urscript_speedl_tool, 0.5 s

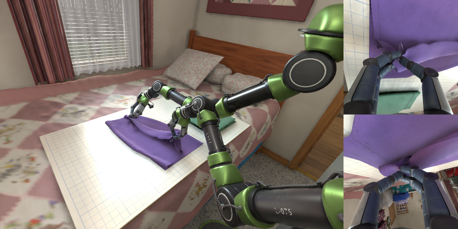R -188 548 837, -52 68 -52, 60 -14 -79, 0, tips 0 -4 140, 12 8 144, -12 6 144. L 63 511 635, -15 98 11, -78 -18 59, 0, tips 0 5 140, 12 -7 144, -12 -8 144. Base. Camera 614, 5 53 85, 100 -9 0

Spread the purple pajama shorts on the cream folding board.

speedl(in_tool([0.050, -0.011, -0.034, -0.01, -0.01, 0.01]), a=5) # right
rq_move(255) # right
set_thumb([0.000, 0.000, 0.000]) # right
set_index([0.000, 0.000, 0.000]) # right
set_middle([0.000, 0.000, 0.000]) # right
speedl(in_tool([-0.071, -0.015, 0.037, 0.05, -0.09, 0.01]), a=5) # left
rq_move(255) # left
set_thumb([0.000, 0.000, 0.000]) # left
set_index([0.000, 0.000, 0.000]) # left
set_middle([0.000, 0.000, 0.000]) # left
set_base([0.000, 0.000, 0.000])
